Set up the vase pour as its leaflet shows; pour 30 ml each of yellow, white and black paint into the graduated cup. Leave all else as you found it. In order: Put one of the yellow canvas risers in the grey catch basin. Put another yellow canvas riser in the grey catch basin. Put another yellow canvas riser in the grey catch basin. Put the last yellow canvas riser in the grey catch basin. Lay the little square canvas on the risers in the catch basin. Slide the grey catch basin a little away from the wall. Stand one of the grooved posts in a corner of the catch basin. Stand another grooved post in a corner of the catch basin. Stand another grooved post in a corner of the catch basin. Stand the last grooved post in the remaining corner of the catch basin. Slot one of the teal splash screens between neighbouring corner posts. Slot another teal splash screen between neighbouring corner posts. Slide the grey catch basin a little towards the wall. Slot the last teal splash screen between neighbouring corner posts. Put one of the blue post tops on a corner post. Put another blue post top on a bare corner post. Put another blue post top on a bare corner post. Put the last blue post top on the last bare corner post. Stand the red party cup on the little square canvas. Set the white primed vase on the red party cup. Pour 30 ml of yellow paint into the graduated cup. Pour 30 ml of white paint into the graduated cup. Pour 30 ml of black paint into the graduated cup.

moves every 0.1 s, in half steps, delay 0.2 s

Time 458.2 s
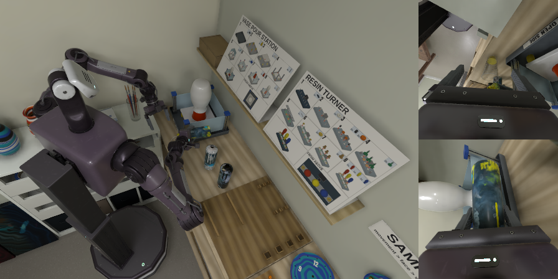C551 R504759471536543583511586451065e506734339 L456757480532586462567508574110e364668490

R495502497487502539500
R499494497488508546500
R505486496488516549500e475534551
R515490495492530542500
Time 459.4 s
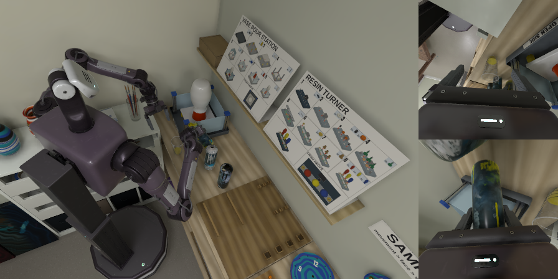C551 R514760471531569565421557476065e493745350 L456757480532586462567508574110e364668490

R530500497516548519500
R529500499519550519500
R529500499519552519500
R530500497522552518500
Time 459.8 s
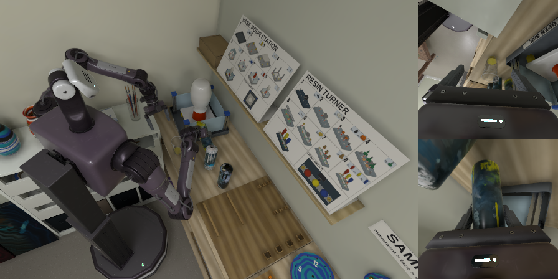C551 R521761471543569559411542516065e495744351 L456757480532586462567508574110e364668490

R530502497523552517500
R530502497522552514500
R529500499523550512500
R527500498524548508500
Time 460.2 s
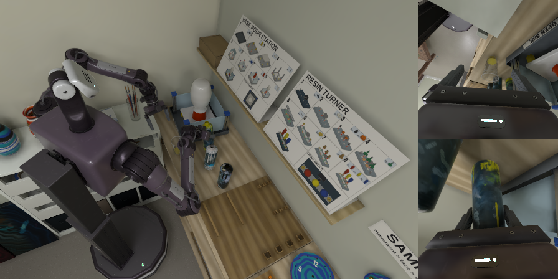C551 R528762471555567550420523556065e503740355 L456757480532586462567508574110e364668490

R525504497523544505500
R521512497520534503500
R511522497513524501500
R504526498506514501500
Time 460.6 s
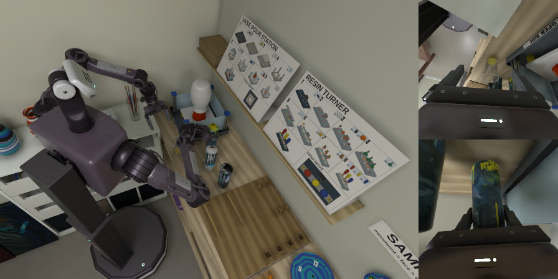C551 R535763471567563539445506584065e512733363 L456757480532586462567508574110e364668490

R498526499
R497516498
hold
hold
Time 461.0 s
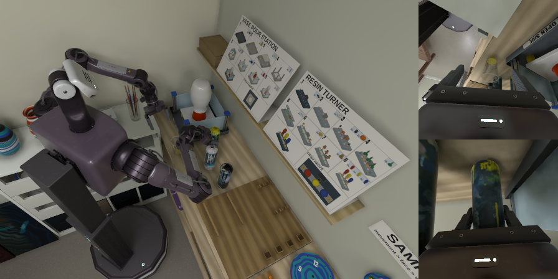C551 R537769471571562535456500590065e512732367 L456757480532586462567508574110e363668490

hold
hold
R497500498
R497506498
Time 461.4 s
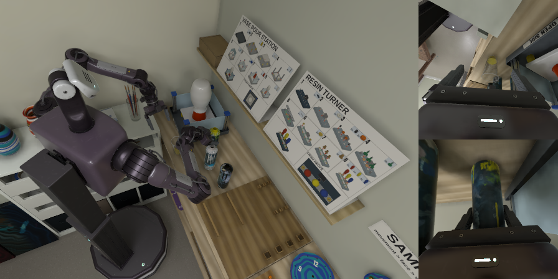C551 R537770471571562535456500590065e512732366 L456757480532586462567508574110e363668490

R497508498
hold
R498500499
hold
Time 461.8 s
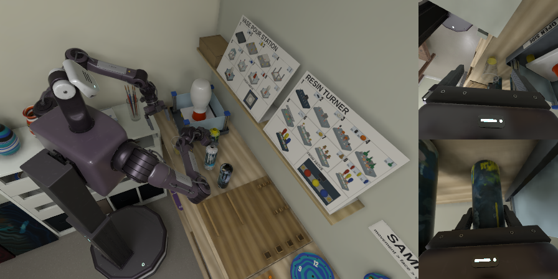C551 R536771471571562535456500590065e512733367 L456757480532586462567508574110e363668490

hold
R498502499500500500517
hold
hold
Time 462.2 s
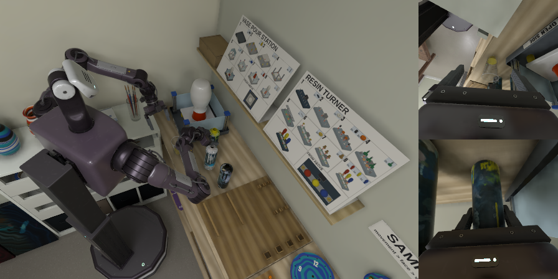C551 R536771471571562535456500590065e512733367 L456757480532586462567508574110e364668490

hold
R499500497
hold
hold
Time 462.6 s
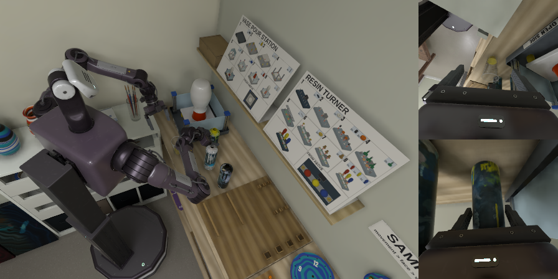C551 R536772471570562535456500590082e511733367 L456757480532586462567508574110e364668490

hold
hold
R481484493
R465466485
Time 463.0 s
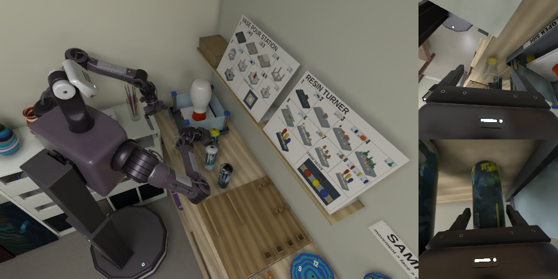C551 R537772471570562535456500590082e512733366 L456757480532586462567508574110e363668490

R454450479501498498500
R452438475503496495513
R472416478509486489500
R494400482512478484500
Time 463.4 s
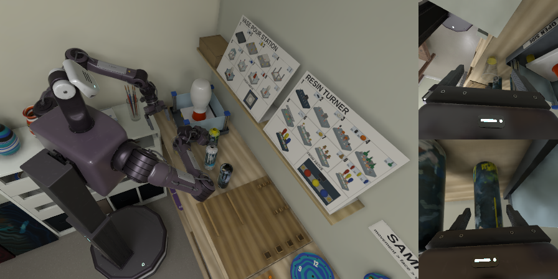C551 R530766469570561536455500589082e517727368 L456757480532586462567508574110e363668490

R506412475517474485500e519468420
R512432465519472488500e500492380
R516450456522472490500e492476361
R517476442526470495500e500418361
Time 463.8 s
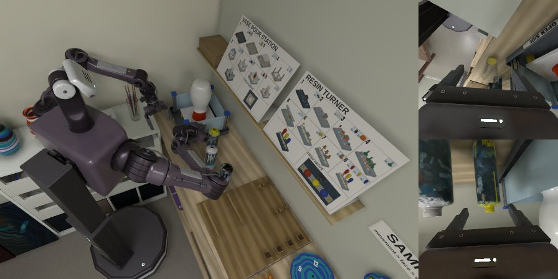C551 R528747464569551551442497582095e527713359 L456757480532586461567508574110e363668490

R516502430529466502500e504370384
R507524420527466505500
R501540411524468503500
R488554413514478492500
